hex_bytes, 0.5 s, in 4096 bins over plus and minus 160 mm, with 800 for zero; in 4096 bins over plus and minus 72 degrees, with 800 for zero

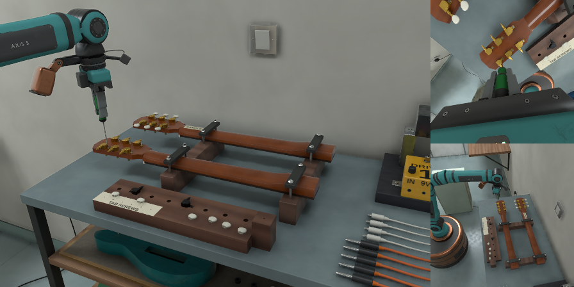R -326 360 1007, 0 100 0, 57 0 -82, 20. Base. Camera 555, -2 42 91, 100 4 0

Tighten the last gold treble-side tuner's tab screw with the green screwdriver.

80C82082E800800800FF0800800800
